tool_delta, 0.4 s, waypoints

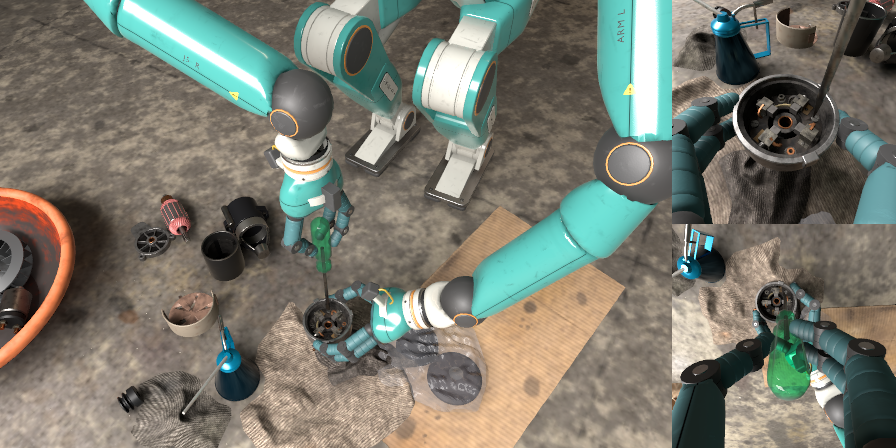R -46 575 433, 2 100 -2, 69 0 72, 13, tips 0 -15 145, 12 13 145, -12 18 146. L -39 765 406, -86 49 13, 16 2 99, 72, tips 0 46 145, 12 -43 146, -12 -43 146. Camera 846, -3 78 63, 100 4 0

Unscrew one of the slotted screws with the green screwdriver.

R502501500501500600487t500527486i500481490m500471485 L499502497511500494485t500466492i500529495m500528495
